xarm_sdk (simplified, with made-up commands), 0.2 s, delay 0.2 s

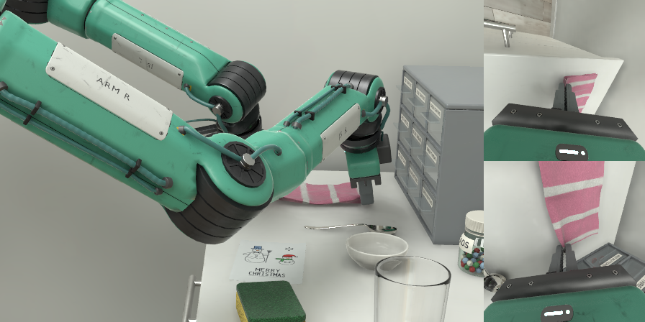R 808 -307 23, 46 17 -87, 61 65 45, 7. L 669 -168 24, 39 26 -88, 63 62 47, 2. Camera -223 -1051 440, 68 68 -28, 71 -70 2
right.set_servo_cartesian([807.9, -307.1, 23.1, 152.5, 11.2, 130.7])
right.set_gripper_position(51)
left.set_servo_cartesian([669.1, -167.6, 24.4, 152.1, 4.7, 132.2])
left.set_gripper_position(17)

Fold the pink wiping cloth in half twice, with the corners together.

right.set_servo_cartesian([806.9, -308.2, 21.1, 152.4, 11.1, 130.9])
right.set_gripper_position(41)
left.set_servo_cartesian([668.0, -168.6, 22.8, 152.2, 4.7, 132.2])
left.set_gripper_position(31)
